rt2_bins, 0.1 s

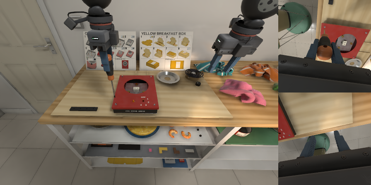R 528 -301 264, 14 0 -99, 0 -100 0, 50. L 514 118 284, 0 2 -100, 100 -9 0, 32. Base. Camera 143 -1 476, 75 1 -66, 2 -100 0

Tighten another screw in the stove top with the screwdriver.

0 128 128 128 128 128 128 138 128 128 128 128 128 128 202 128 128 128
